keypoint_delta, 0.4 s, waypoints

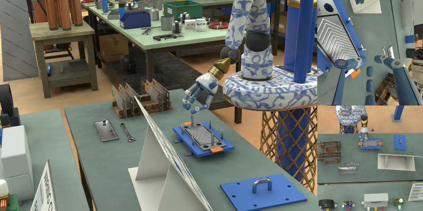R 90 573 1393, -65 72 -24, -70 -44 57, 24, tips 0 -20 147, 17 10 146, -17 10 146. Base. Camera 703, -2 37 93, 100 5 0

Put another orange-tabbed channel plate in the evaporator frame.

R436486552514505495537537514t500500500i500500500m500500500 B500500500
